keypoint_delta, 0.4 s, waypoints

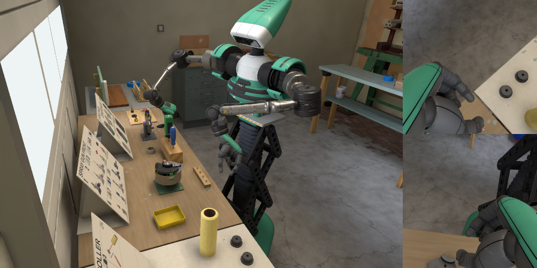R -170 684 1577, -4 92 39, 99 0 11, 11, tips 15 28 124, 15 66 126, 6 44 74, -10 40 66, -21 39 60. L 109 589 874, -25 88 -40, -96 -28 -1, 13, tips 15 -27 124, 15 -66 125, 7 -44 74, -10 -40 66, -22 -39 60. Base. Camera 832, 1 45 89, 100 -3 0

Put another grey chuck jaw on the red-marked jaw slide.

R498590512504499501495500499t500500500i500499500m500500500r500500500l499500499 L500500500504501500496499500t500500500i500500500m500501499r500500500l500500500 B500500500
